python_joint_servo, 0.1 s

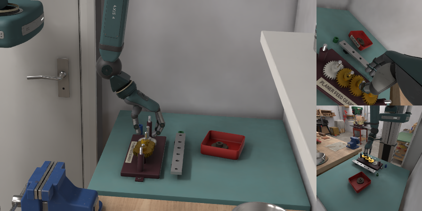R joints -1 66 121 -44 0, 493 19 99, 0 0 -100, 100 1 0, 33, tips 15 23 125, 22 70 126, 4 71 125. Torso joints 936. Camera 639 -1455 775, -7 93 -37, 100 9 3
arm.servo_j([-0.011, 1.152, 2.111, -0.769, 0.001])
arm.gripper.move(0.033)
arm.move_thumb(0.015, 0.023, 0.125)
arm.move_index(0.022, 0.070, 0.126)
arm.move_middle(0.004, 0.071, 0.125)
torso.move(0.936)

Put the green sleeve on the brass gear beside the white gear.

arm.servo_j([-0.091, 1.117, 2.068, -0.692, 0.002])
